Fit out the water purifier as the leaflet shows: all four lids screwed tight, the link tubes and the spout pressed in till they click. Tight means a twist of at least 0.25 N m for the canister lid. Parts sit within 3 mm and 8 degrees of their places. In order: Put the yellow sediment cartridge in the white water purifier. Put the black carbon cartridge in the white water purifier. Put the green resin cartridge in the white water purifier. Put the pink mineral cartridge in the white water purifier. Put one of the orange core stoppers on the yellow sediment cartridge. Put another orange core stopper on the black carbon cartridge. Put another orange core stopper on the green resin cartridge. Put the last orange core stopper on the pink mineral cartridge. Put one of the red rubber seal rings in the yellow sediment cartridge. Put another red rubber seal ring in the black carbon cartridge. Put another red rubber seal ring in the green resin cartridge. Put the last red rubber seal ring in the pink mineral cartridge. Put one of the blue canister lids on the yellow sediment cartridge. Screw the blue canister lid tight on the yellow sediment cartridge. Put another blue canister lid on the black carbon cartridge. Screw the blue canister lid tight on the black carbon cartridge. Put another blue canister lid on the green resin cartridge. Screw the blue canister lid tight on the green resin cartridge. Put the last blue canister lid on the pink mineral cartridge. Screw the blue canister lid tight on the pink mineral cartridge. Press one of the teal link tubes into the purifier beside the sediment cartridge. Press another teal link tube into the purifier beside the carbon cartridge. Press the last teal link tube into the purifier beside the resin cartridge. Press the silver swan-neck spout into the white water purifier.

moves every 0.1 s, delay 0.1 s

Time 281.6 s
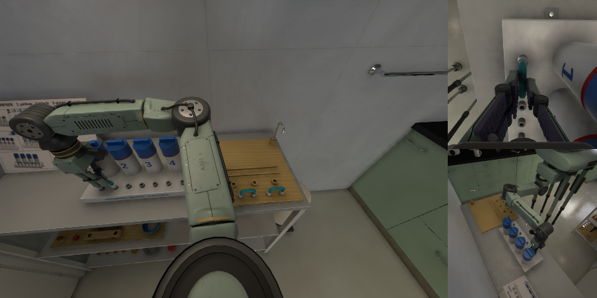C545 R385615326501600499490501600011e474558335 E495545

hold
hold
hold
R501495500
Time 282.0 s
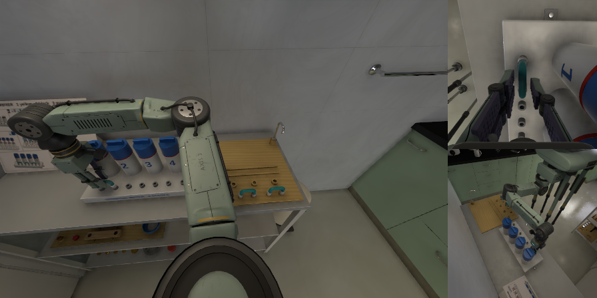C545 R384615326501600499490501600024e474558335 E495545

R501487500
R507481500500500500504e506488498
R519480499e517485499
R534484498
